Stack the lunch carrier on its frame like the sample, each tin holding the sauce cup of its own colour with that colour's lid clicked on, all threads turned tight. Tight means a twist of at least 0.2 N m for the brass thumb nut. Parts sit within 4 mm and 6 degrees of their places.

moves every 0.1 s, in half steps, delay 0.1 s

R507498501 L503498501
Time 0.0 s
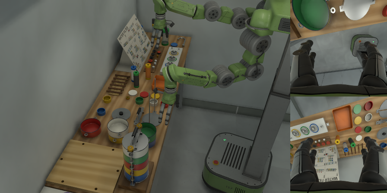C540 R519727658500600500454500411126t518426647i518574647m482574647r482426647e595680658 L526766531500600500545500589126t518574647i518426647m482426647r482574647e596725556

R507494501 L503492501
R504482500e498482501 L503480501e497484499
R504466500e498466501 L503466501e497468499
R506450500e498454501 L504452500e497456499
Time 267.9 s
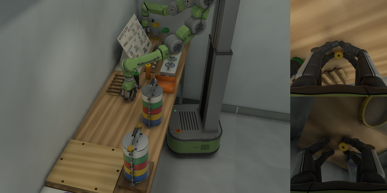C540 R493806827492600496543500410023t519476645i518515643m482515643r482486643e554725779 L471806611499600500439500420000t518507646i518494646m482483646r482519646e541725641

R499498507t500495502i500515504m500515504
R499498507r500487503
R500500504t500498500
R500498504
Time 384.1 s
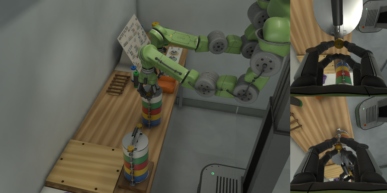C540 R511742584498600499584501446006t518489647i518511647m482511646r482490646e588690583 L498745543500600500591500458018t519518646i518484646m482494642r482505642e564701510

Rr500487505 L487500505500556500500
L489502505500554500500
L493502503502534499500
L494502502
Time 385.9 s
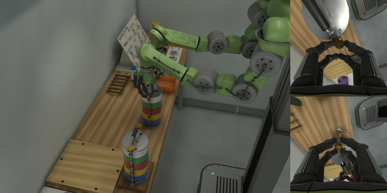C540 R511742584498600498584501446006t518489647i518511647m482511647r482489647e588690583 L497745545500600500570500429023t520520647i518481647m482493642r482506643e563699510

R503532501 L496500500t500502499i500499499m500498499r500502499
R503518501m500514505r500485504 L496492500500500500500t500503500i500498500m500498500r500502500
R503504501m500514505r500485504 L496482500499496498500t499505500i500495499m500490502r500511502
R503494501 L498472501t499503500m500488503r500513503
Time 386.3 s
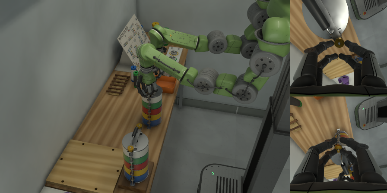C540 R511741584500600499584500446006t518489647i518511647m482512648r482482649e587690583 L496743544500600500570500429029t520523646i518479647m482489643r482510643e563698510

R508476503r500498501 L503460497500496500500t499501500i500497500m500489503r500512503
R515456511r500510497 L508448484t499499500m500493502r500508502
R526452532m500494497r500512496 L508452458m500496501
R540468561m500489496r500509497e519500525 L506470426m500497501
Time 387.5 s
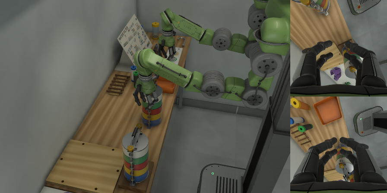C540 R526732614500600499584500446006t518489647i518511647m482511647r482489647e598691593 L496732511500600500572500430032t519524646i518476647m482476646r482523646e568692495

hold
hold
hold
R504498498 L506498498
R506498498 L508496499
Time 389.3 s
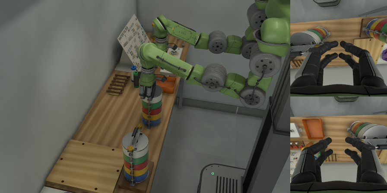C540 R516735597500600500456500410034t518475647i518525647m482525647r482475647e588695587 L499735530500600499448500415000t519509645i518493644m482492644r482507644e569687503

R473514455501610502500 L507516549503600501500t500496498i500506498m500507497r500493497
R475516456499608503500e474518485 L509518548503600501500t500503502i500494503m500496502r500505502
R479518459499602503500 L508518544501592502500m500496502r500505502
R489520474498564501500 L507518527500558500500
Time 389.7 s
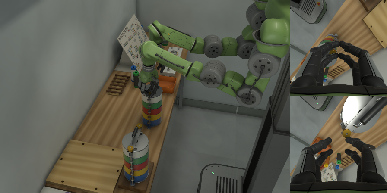C540 R509738587500600500404500471034t518475647i518525647m482525647r482475647e583698583 L500739541500600500404500473000t519509645i518493645m482492645r482507645e569685507

R498522490500522500500 L504518509
R502520499 L503518501
R503516501 L504522498
R503512501499500503500 L504526498500500500500
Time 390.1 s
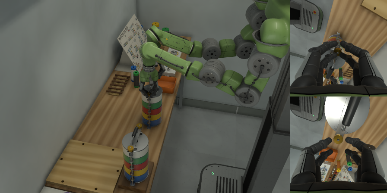C540 R508743585500600500401501489034t518475647i518525647m482525647r482475647e582702583 L500742543500600500401500489005t519511646i518490646m482489646r482510646e569687508

R503510501 L504536498
R499506503 L504536498
Lm500500502r500501502
hold
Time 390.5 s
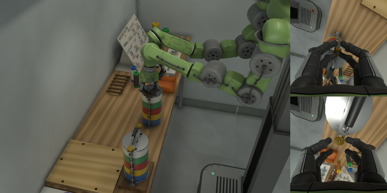C540 R509744585499600500401499489034t518475647i518525647m482525647r482475647e583703583 L500742543498600502401498490006t519511646i518490646m482489645r482511645e568688507

R496502502 Lm500500503
Lr500501503
hold
R494502502 L504536498m500500503
R493502505 Lm500500503
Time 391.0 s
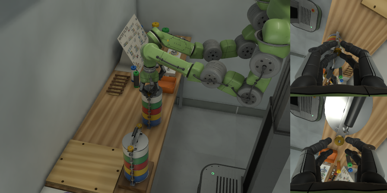C540 R509745585499600500401499489034t518475647i518525647m482525647r482475647e582703583 L500742543498600502401499490006t519511647i518490646m482489646r482510646e568688507

R493502505 Lr500502503
Lm500500503
hold
Lm500499503
R496502502t500503500i500497500m500496500r500503500
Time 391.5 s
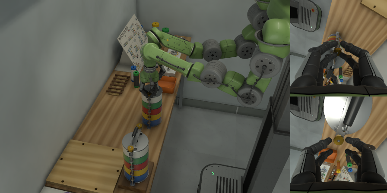C540 R508745585499600500401499489034t518475647i518525647m482525647r482475647e582703583 L500742543498600502401499490006t519511647i518490646m482489646r482510647e568688507

Rt500506500i500491500m500491500r500505500 Lm500499503r500503502
R496504500499502498500i500490500m500494500r500505500
R496504500499504498500t500506500i500494500m500494500r500505500
R496502502500504500500t500505500i500500499m500495500r500505500
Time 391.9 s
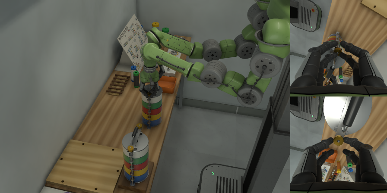C540 R508745585500600500400500491022t518481647i518519647m482518647r482481647e582703583 L500742543498600502401499490006t519511647i518490646m482490646r482511647e568687507

Rt500502499i500497499m500498499r500501499 Lm500498503
R496504502500502500500t500511495i500482493m500486494r500514494
Rt500519491i500469486m500475487r500525488
R496502502499504498500t500525488i500463480m500470483r500530484 Lm500497503
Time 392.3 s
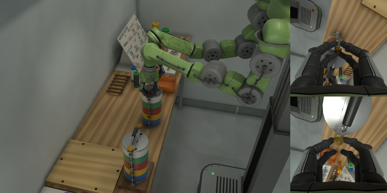C540 R508745585499600500400499492019t518483646i518517647m482505642r482493642e582703583 L500742543498600502401499490006t519511647i518490646m482490646r482511647e568687507

R496502502499506498500m500479487r500521488
R498502501500510500500i500465481m500480488r500520489
R503502501500530500500t500523489i500467483m500482490r500518490
R504502500499552498500t500522490i500468484m500483491r500517491 Lm500497503
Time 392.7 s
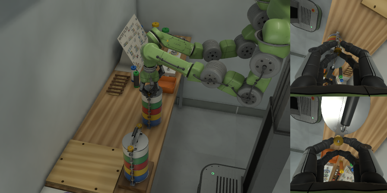C540 R509745585500600500400500505017t518483646i518517646m482504642r482494642e582704583 L500742543499600502401499490006t519511647i518490646m482490646r482511647e568687507

R504502500499562498500t501521491i500469485m500484492r500516492 Lr500503502
R506502498500564500500t501520491i500470486 Lm500496503
R506502498500564500500t502520491i500471486m500485492r500515493
R503502497499560498500t502519492i500471487m500486493r500514494
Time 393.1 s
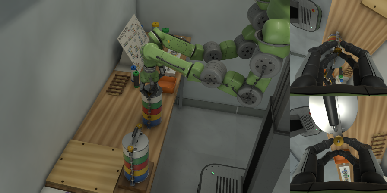C540 R511745583499600499413500549017t518484646i518517647m482504642r482494642e583707582 L500742543499600503401499490006t519511647i518490646m482490646r482511646e568687507

R502502504501538497500t501517493i499472488m500488494r500513494 Lm500496504r500504503
Rt500515494i499475489m500489495r500511495
Rt500513495i499477490m500491496r500509496
Rt500512495i499479491m500492496r500507496
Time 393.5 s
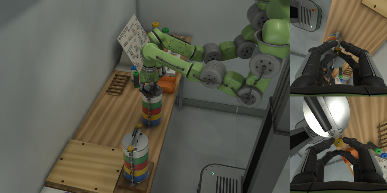C540 R511745583500600500422500563017t518484646i518517647m482505643r482494643e583707582 L500742543499600503401499490006t519511647i518490646m482489647r482510647e568687507

Rt500509497i500484494m500495498r500505498
R501504508500502500500t500503499i500494498m500498499r500502499 Lr500505502
Rt500499500i500501500m500501500r500501500 Lr500506502
Ri500501500m500501500r500499500
R499502509499498498500t500498500i500501500m500501500r500498500
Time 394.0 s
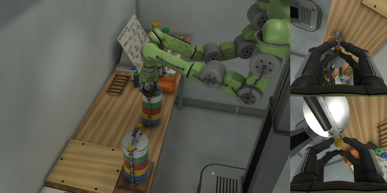C540 R511745583500600500423500564022t518482647i518520648m482507643r482492643e583708582 L500742543499600503400499490006t519511647i518490646m482490646r482511646e568687507

R495502509499474498500t500498500i500501500m500502500r500498500 Lm500495504
R490502508500448500500t500495500i500504500m500508501r500492501 Lm500494504
R488504507500438500500t500493499i500505499m500513502r500489502 Lr500504503
R487504505500440500500t500496500i500503499m500513503r500489503 Lm500493504
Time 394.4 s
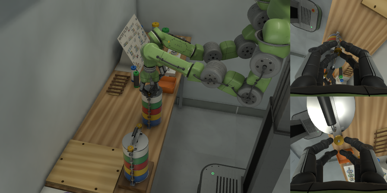C540 R510745585500600500407500537031t518477647i518523647m482514644r482485644e583706583 L500742543499600502401499490006t519511647i518490646m482491646r482512646e568687507

R489502505500462500500i500501499m500509502r500492502
Rm500505501r500495501 Lm500493504
R496502502500498500500 Lm500493504
Rm500502500
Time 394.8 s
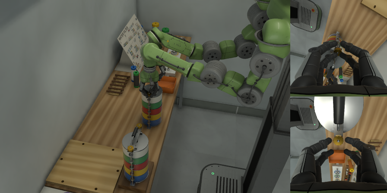C540 R510745585500600500402500521033t518475647i518524646m482523646r482477646e582705583 L500742543499600502401499490006t519511647i518490646m482490646r482511646e568687507

Rt501503500i500497500m500498500r500502500 Lm500493504
Rt501505500i500492500m500496500r500504500
R496504502500502500500t500505500i500494500 Lm500492504
R496504502500504500500t500505500i500495500m500496500r500504500
R498502501t500505500i500500499m500496500r500504500
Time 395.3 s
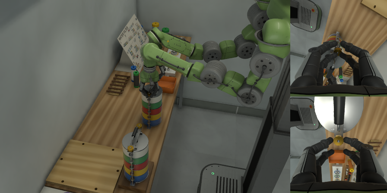C540 R509745585500600500402500522023t518480647i518519647m482520646r482481646e582706583 L500742543499600502401499490006t519511647i518490646m482489646r482510646e568687507

R498502501499502498500t500501500i500501500m500496501r500504501
R496502502499504498500t500505498i500493498m500495499r500505499 Lr500506503
Rt500515494i500477491m500481492r500518492
R496502502500502500500t500525488i500465482m500470483r500529483
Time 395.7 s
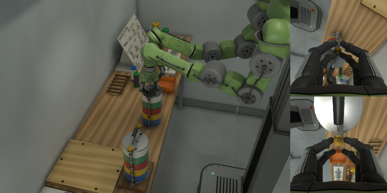C540 R510745585501600500403501524021t518482647i518518646m482514646r482486646e582705583 L500742543498600502401499490006t519511647i518490646m482489646r482510646e568687507

R498502501500504500500t500526487i500464481m500473484r500527484
R498502501500510500500i500466482m500480488r500520488
R500502500500520500500t500524489i500467483m500482490r500518490 Lr500507503
R500502500500530500500t501523489i500468484r500517491 Lm500492505
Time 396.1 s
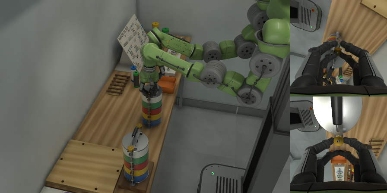C540 R510745585500600500404500529018t518483646i518517646m482505642r482495641e583706583 L500742543499600502401499490006t519511647i518490646m482489646r482510646e568687507

R502502499500536500500t501523490i500468485m500483491
R502502499500536500500t501523490i500469485m500484491r500517492
R501502502502536499500t501521491m500484492r500516492e502502499 Lm500491505
R502502506502534499500t500518492i500471487m500486493r500514493
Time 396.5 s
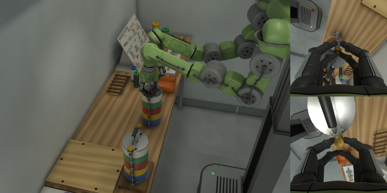C540 R511745583500600500415500552017t518485646i518518646m482505642r482495642e583707582 L500742543499600503401499490006t519511647i518490646m482489646r482511646e568687507

R502502506500522500500t500516493i500474488m500488494r500512494
Rt500515493i500476489m500490495r500510495
Rt500514494i500477490m500491496r500509496 Lm500491505
Rr500508496 Lr500508503
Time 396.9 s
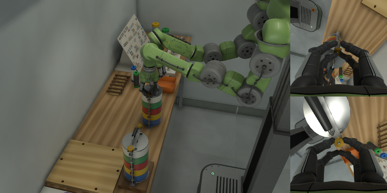C540 R511745583500600500422500562017t518485646i518518647m482506643r482494642e583708582 L500742543499600503400499490006t519511647i518490646m482489646r482510646e568687507

Rt501513495i499478491m500492496
R501502508500510500500r500507497 Lr500508504
R503504507499520498500i499479492m500493497
R503504507501522497500t500512495i499479492 Lm500490505
R505504507502520499500i499480492m500494497r500506497
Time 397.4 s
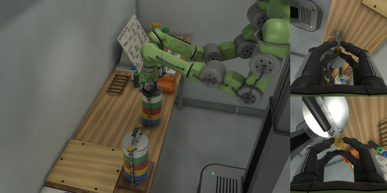C540 R511745583500600500427500569018t518484647i518518647m482506643r482494643e583708582 L500742543499600503400499490006t519511647i518490646m482489646r482510646e568687507

R503504507500514500500i499480492
Rt501512495i499480492m500495497r500505497 Lr500509504
hold
R500504504
